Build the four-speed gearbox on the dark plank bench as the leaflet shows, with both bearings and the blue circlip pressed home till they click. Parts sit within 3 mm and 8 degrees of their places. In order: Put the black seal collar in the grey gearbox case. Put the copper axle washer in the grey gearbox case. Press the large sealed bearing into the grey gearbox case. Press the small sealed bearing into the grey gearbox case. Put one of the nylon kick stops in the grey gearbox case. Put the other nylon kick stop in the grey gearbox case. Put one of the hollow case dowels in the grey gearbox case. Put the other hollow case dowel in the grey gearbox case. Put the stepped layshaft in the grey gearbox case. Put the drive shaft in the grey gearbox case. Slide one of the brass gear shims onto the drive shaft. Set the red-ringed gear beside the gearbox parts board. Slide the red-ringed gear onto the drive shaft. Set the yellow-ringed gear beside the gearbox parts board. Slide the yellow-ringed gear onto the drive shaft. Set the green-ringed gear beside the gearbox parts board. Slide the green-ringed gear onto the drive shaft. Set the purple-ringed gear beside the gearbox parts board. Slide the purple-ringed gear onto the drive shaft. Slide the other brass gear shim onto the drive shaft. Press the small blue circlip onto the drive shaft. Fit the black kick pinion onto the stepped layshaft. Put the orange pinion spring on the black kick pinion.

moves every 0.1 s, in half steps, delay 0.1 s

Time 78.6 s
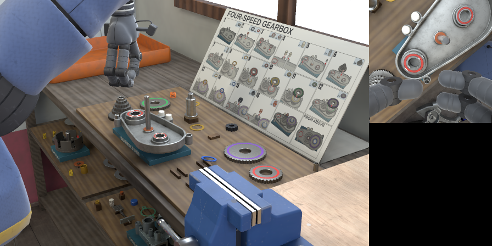C524 R464608561500600501471501404017t500479659i515519660m485519660e526481480

R617518447499504498500e554530408
R616524445499504498500e550534409
R616526445499504498500e546536410
R618526443499504498500e539536411
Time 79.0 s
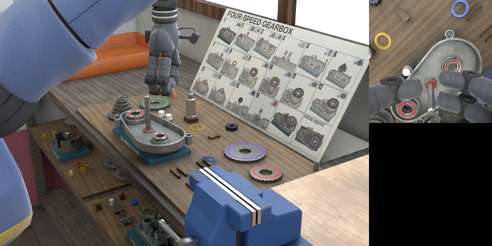C524 R490612549499600500468500405017t500479659i515519660m485519660e537487459

R618524443499504498500e537538412
R617524445500506498500e532540415
R617526445e527540420
R617526445499504496500e522538425
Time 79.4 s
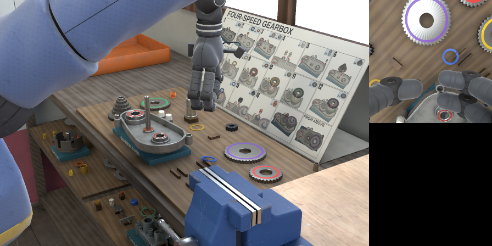C524 R515618538498600500465500406017t500479659i515519660m485519660e545495440

R617524445499504496500e518540430
R617524445499504496500e515536434
R620524444499504496500e517542436
R617526445499504498500e525566438
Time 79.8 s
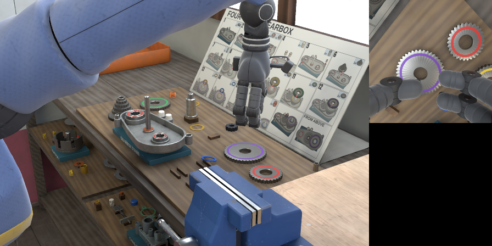C524 R540624526499600500462500407017t500479659i515519660m485519660e549503424

R617528445499504498500
R604538452
R576550464499502496500
R544544479
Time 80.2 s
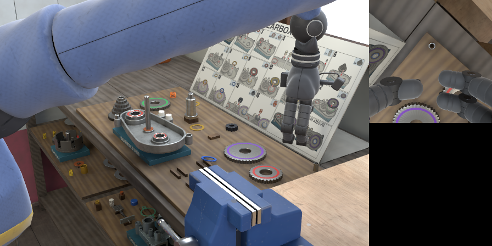C524 R564631515498600500460499408017t500479659i515519660m485519660e553514412

R516522491
hold
R498496500500502498500
R498496500
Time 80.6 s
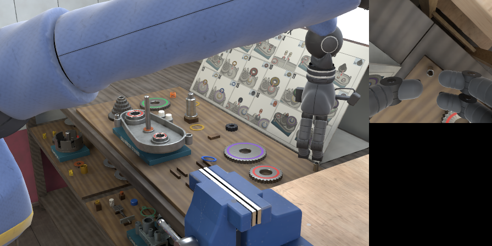C524 R570637512499600500460500408017t500479659i515519660m485519660e554518411

hold
R498508501
R497528503e512534503
R496540501e514544503
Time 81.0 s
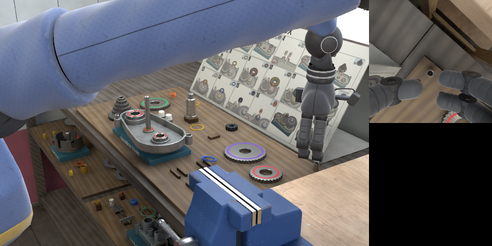C524 R571638512500600500459500409017t500479659i515519660m485519660e554519411

R498540500e510534500
R498524500e506522499
R496508499e504512501
hold
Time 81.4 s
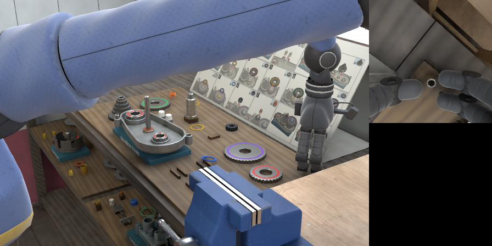C524 R571646513500600500459500409017t500479659i515519660m485519660e556525412

hold
R498498501
hold
hold
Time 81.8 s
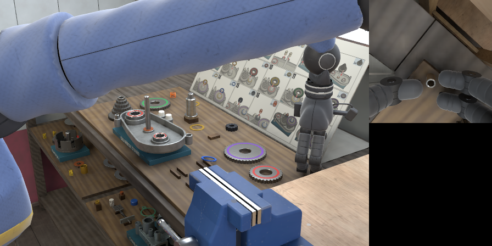C524 R570646513500600500459500409017t500479659i515519660m485519660e557525412

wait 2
Rt500506500i500495500m500495500
hold
Ri500495500m500495500
Rt500504500i500495500m500495500
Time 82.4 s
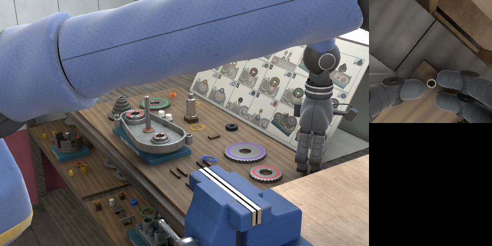C524 R570646513500600500459500409010t500483659i515516660m485516660e557525412

Rt500503500i500495500m500495500
Rt500500499i500498500m500495500
Rt500498499i500500499m500495500
Rt500501498i500498498m500500499
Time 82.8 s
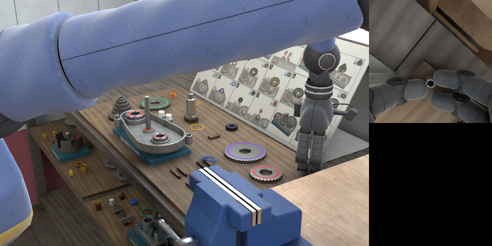C524 R570646513500600500459500409004t500486659i515513661m485510660e557525412

Rt500504498i500497498m500500498
Ri500497499m500501499
R494484501
R489460504t500502499
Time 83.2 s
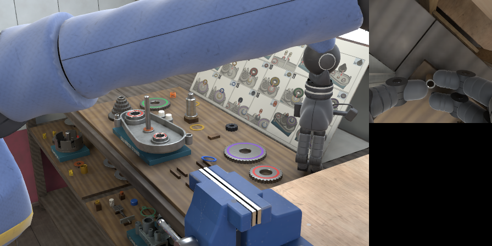C524 R570646513500600500459500409003t500486658i515513660m485509659e557525412

R467442511t500501500i500497499
R431436523
R401446537e494468527
R383464543e496470544
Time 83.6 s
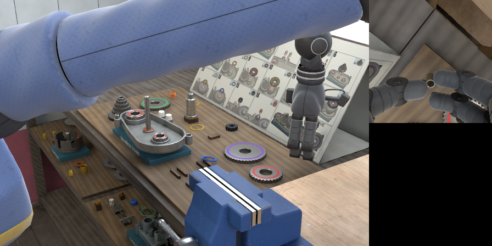C524 R563636515500600501459500409003t500486659i515513660m485509659e555521411

R375478545t500502499e498476553
R373486542t500503499i500497499e497476559
R373488542e495476565
R371488544t500503498i500496498m500499500e493478572
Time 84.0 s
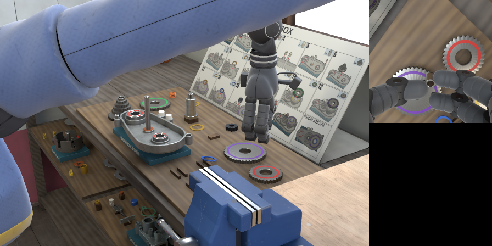C524 R539631524501600500459500409003t500486659i515512660m485509659e554514422

R370488546e492478578
R371488544e489478584
R382492540e487482581
R400500534e487490573
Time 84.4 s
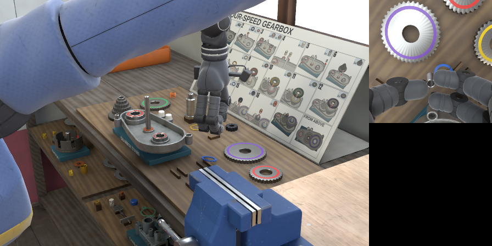C524 R512629533501600500459500409002t500486659i515513660m485509659e551508440

R429506524e494500550
R464508512e501508523
R491506502
Rt500502499
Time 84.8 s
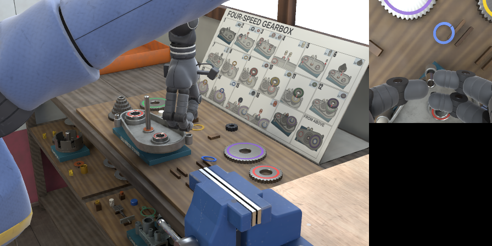C524 R498630538501600500459500409002t500486659i515513660m485508659e549506453

R498500500i500497498m500501500
hold
hold
R496504499
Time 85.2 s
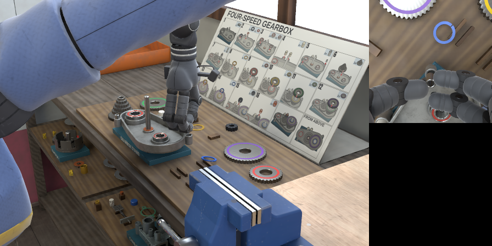C524 R498630538500600500459500409002t500486659i515513660m485509659e549506452

R494512499
R494514499
R496510499
R498508500
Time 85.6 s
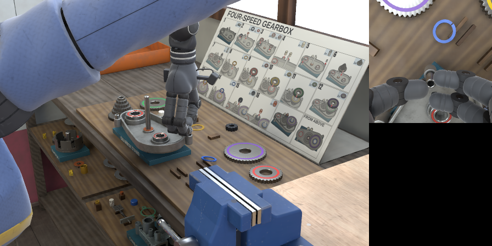C524 R497633538500600500459500409003t500486659i515513660m485509659e550508453

R498508500
R498506501
hold
hold
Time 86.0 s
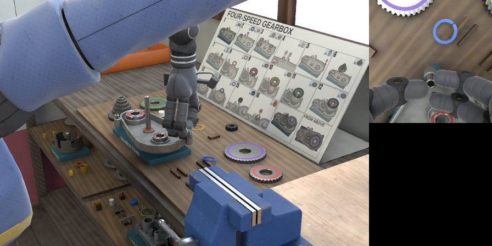C524 R497635538500600500459500409003t500486658i515513660m485509659e550509454

Rt500501500i500497499
Ri500499500
Rt500499500i500501500m500501500
Rt500498500i500502500m500503500
Rt500496500i500504500m500504500
Rt500495500i500505500m500505500
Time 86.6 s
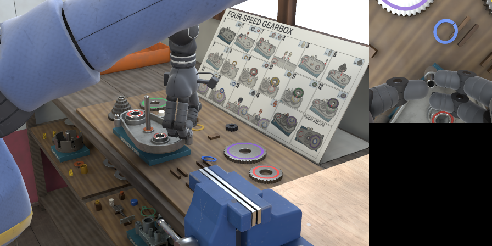C524 R497635538500600500459500409004t500486658i515514660m485510659e550509454

Rt500486501i500514501m500513501
Rt500480502i500519500m500516501
Rt500480502m500514501
Rt500491501i500506500
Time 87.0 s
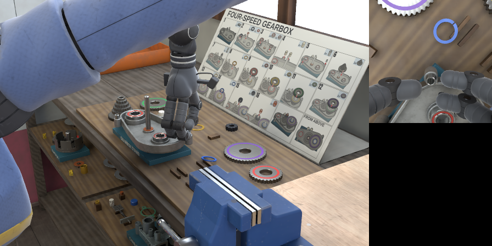C524 R497635538500600500459500409027t500474659i515525660m485521660e550509454

Rt500501499i500499500
Rt500505499
hold
Rt500502500
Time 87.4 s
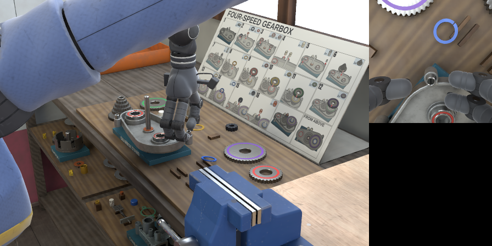C524 R497635538500600500459500409041t500467659i515531660m485529660e550509454

R498492500t500501500
R498468500
R496438501e490468479
R484410517e477448493
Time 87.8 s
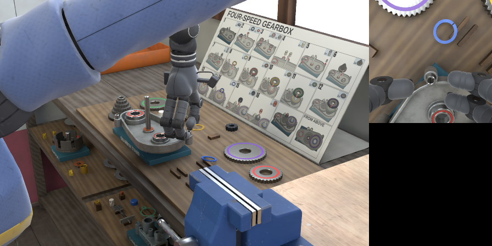C524 R497633538500600500459500409039t500469659i515530660m485529660e550508453

R469400536e470444516
R448420566498504500500e465452555
R432448591500506500500e458464593
R423478603500506500500e455478615
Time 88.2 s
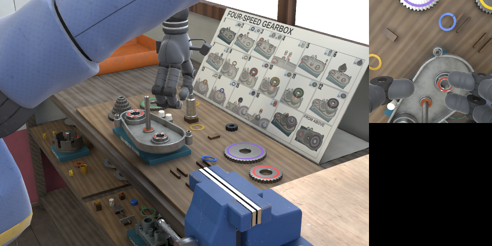C524 R492614545500600500458500409039t500469659i515530660m485529660e544496457

R420494605500506500500e456490619
R418504604500506500500e453502621
R418506604502506500500e450508616
R418508604502506500500e447512611
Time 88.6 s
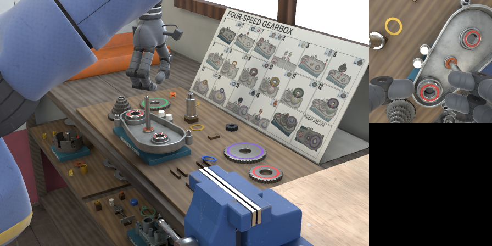C524 R476612568500600499454500411039t500469659i515530660m485529660e532492483

R421510603502506500500e442514608
R421524601502506500500e443524606
R427538594502506500500e446534600
R445556569e463544580
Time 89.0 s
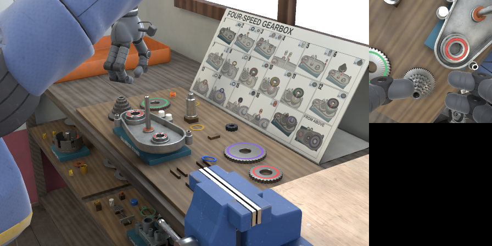C524 R459615589500600499450499414039t500469659i515530660m485529660e519495507

R468564542504502499500e483548556
R486544517e498534526
hold
R499500498502500500500
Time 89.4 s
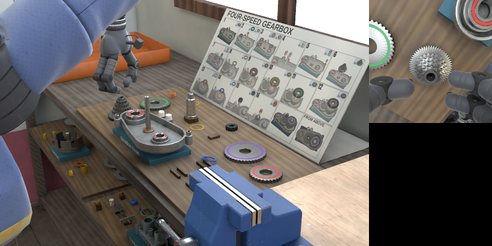C524 R451627600500600499448500415039t500469659i515530660m485529660e513502520

hold
hold
hold
hold
R499498498
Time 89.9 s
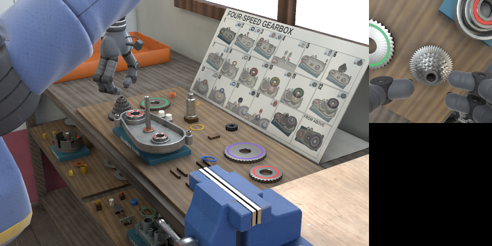C524 R451627600500600500448500415039t500469659i515530660m485529660e513502520

hold
hold
hold
R498520500
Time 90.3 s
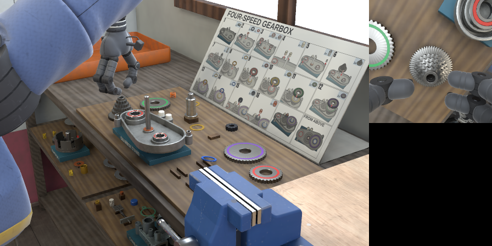C524 R451627600500600500448500415039t500469659i515530660m485529660e513502519

R498542500
R498548500
R496538499
R496522499
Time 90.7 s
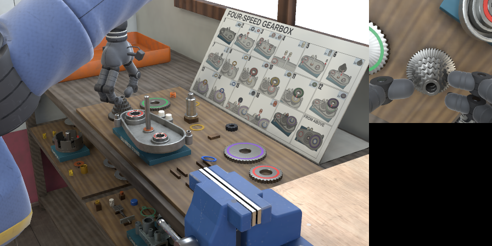C524 R452635600500600500448500415039t500469659i515530660m485529660e514507522

hold
hold
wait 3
R496496499
hold
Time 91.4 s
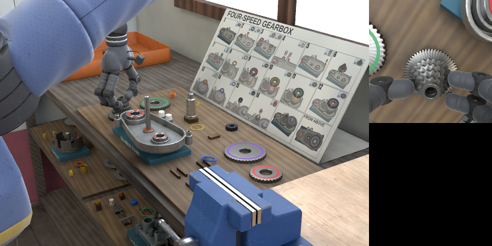C524 R451637600500600500448500415039t500469659i515530660m485529660e515509522

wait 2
Rt500505500i500495500m500495500
hold
Rm500495500
Rt500503500i500495500m500495500
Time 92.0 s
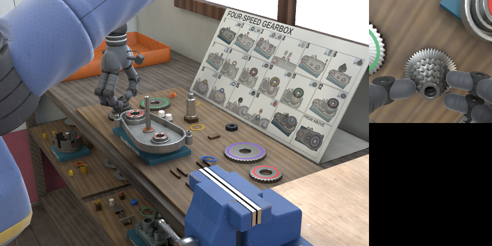C524 R451637600500600500448500415032t500472659i515527660m485526660e514509522

Rt500498500i500495500m500495500
Ri500499501m500495500
Rt500502498i500498499m500498499
Rt500509496i500494497m500494497
